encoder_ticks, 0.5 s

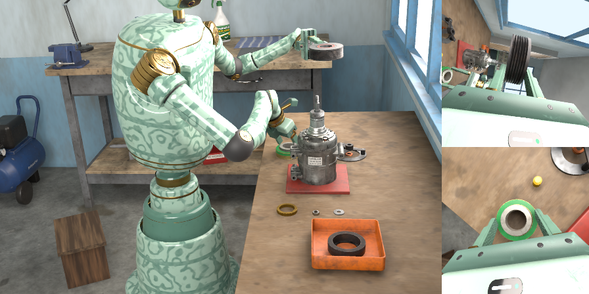R joints 59 10 -81 105 62 -88 -121, 404 105 41, 27 41 -87, 83 -55 0, 79. L joints 13 50 20 100 155 -81 49, 483 356 315, 48 -88 3, -2 3 100, 39. Torso joints 293. Base. Camera 680 -1615 797, -27 88 -40, 96 26 -7
2715,2163,1122,3245,2748,1042,670,79,2194,2622,2276,3180,3815,1129,2608,39,293,0,0,2048

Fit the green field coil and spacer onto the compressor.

2709,2166,1120,3238,2741,1057,661,109,2194,2612,2280,3181,3821,1131,2602,28,293,0,0,2048
